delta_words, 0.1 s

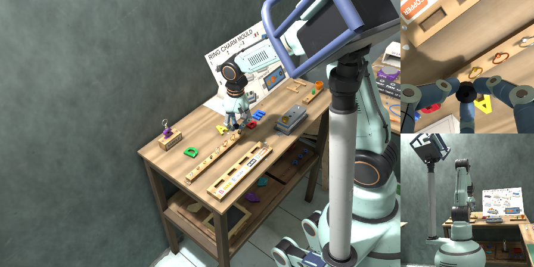R 59 830 932, -1 100 0, -96 -1 29, 20, tips 0 -18 146, 14 8 146, -16 9 146. Base. Camera 923, -6 68 73, 100 9 0

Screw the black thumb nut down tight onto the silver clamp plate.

R right 50 away 25 ccw 23 close 15t500508496i490495495m510495495 B500500500
